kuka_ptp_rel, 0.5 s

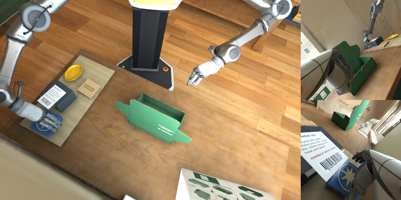R joints 61 56 -122 32 10 65 61, 671 -505 35, 1 4 -100, 39 92 4, 104, tips 8 -21 127, 25 125 128, 7 125 128, -11 126 124. L joints 21 76 -57 129 10 -6 48, 502 187 161, 29 -41 -87, -50 71 -50, 0, tips 22 -47 87, 19 -51 134, 7 -47 81, -11 -43 71. Torso joints 753. Base. Camera 1034 -79 989, -46 8 -88, 0 100 9

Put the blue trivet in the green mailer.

R: PTP_REL {A1 -1.76, A2 -2.12, A3 -0.19, A4 -3.94, A5 1.25, A6 1.51, A7 -0.45}
R: SET_thumb({thumb_x 0.6, thumb_y 2.7, thumb_z 1.4})
R: SET_index({index_x 0.0, index_y -3.0, index_z 1.0})
R: SET_middle({middle_x 0.0, middle_y -1.7, middle_z 1.2})
R: SET_ring({ring_x 0.0, ring_y -2.0, ring_z 1.0})
